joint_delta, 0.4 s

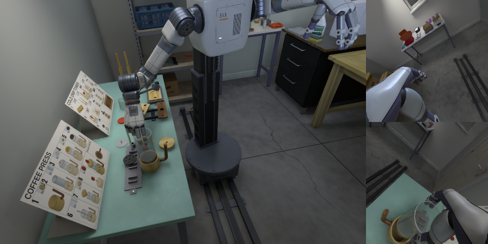R joints -23 32 49 115 48 -79 -7, 345 -561 199, 0 0 -100, 96 -26 0, 67, tips 15 6 125, 24 87 125, 6 88 125, -10 42 57, -22 42 51. L joints 105 12 -74 80 66 -97 63, 609 -12 545, 0 0 -100, -100 0 0, 96, tips 15 12 123, 21 -106 124, 4 -106 125, -13 -107 122, -28 -104 102. Torso joints 779. Base. Camera 1015 -647 776, -72 29 -63, 43 90 -8

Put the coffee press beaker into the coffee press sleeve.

R489493511510506495497485t503547489i498475497m500475495r499501499l500500500 L500501500502500500501500 B500500500
